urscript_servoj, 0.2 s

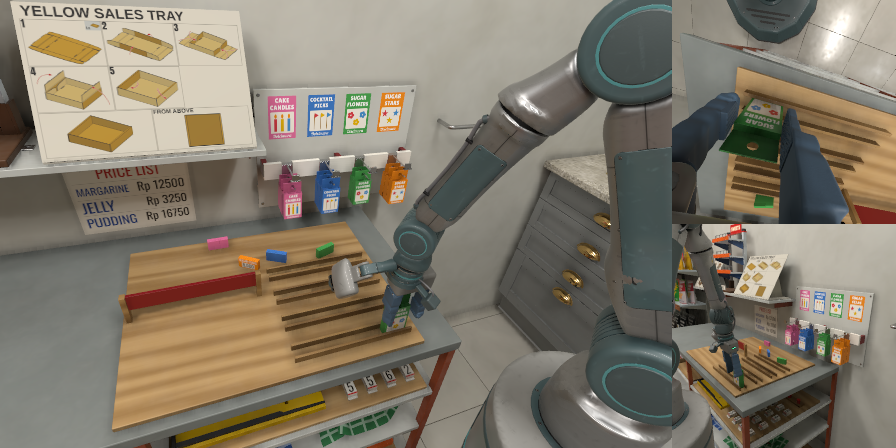R joints -23 19 138 -9 18 41, 382 136 887, 10 -1 -99, 16 99 1, 54. Torso joints 168. Base. Camera -17 554 1507, 69 -44 -57, -49 -87 7
servoj([-0.4013, 0.3336, 2.4079, -0.1593, 0.3117, 0.7115])
rq_move(101)
set_torso([0.168])
set_base([0.000, 0.000, 0.0000])

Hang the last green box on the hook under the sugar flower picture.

servoj([-0.3910, 0.2820, 2.3919, -0.1306, 0.3773, 0.6713])
rq_move(104)
